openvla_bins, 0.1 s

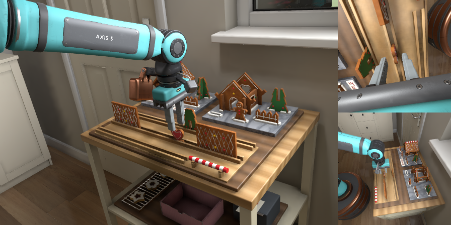R 20 31 869, 12 90 43, -63 40 -66, 32. Camera 482, -13 -90 -42

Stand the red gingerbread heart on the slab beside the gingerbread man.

129 134 131 128 128 128 74
